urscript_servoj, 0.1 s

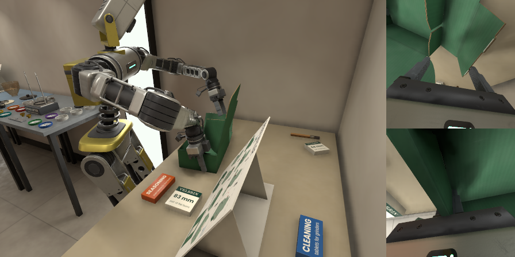R joints 82 36 -117 113 54 -67 107, 392 -143 19, 24 -7 -97, 28 96 0, 9. L joints 58 55 -67 108 73 -62 37, 477 173 126, 31 -38 -87, 26 92 -31, 95. Torso joints 426. Base. Camera 420 -877 548, -8 90 -43, 100 7 -4
servoj([1.4268, 0.6234, -2.0490, 1.9755, 0.9475, -1.1681, 1.8612]) # right
rq_move(234) # right
servoj([1.0082, 0.9663, -1.1765, 1.8869, 1.2704, -1.0773, 0.6394]) # left
rq_move(34) # left
set_torso([0.426])
set_base([0.000, 0.000, 0.0000])

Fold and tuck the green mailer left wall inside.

servoj([1.4111, 0.6158, -2.0599, 1.9681, 0.9116, -1.1632, 1.8794]) # right
rq_move(238) # right
servoj([1.0209, 0.9488, -1.1467, 1.8623, 1.3874, -1.0938, 0.6060]) # left
rq_move(35) # left
set_base([0.000, 0.000, 0.0005])
